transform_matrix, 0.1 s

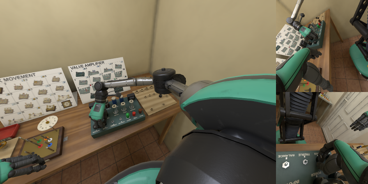R 417 -59 76, -4 0 -100, -64 76 3, 17, tips 15 31 123, 24 63 125, 6 63 125, -10 43 56, -22 42 51. L 316 243 163, 0 0 -100, -26 97 0, 96, tips 15 12 123, 21 -106 124, 4 -106 125, -13 -107 122, -28 -104 102. Base. Head -37 42. Camera 74 -50 588, 58 -45 -68, -60 -80 1
right matrix: -0.763 -0.644 -0.045 0.417 -0.645 0.764 0.005 -0.059 0.031 0.032 -0.999 0.076; gripper: 0.017; thumb: 0.015 0.031 0.123; index: 0.024 0.063 0.125; middle: 0.006 0.063 0.125; ring: -0.010 0.043 0.056; little: -0.022 0.042 0.051
left matrix: -0.966 -0.258 -0.001 0.316 -0.258 0.966 -0.002 0.243 0.001 -0.002 -1.000 0.163; gripper: 0.096; thumb: 0.015 0.012 0.123; index: 0.021 -0.106 0.124; middle: 0.004 -0.106 0.125; ring: -0.013 -0.107 0.122; little: -0.028 -0.104 0.102
base: 0.000 0.000 0.000
head: -0.645 0.733

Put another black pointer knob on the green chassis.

right matrix: -0.763 -0.645 -0.044 0.417 -0.645 0.764 0.004 -0.059 0.031 0.031 -0.999 0.075; gripper: 0.021; thumb: 0.015 0.029 0.124; index: 0.024 0.066 0.125; middle: 0.006 0.065 0.125
left matrix: -0.966 -0.258 -0.001 0.316 -0.258 0.966 -0.002 0.243 0.001 -0.001 -1.000 0.163
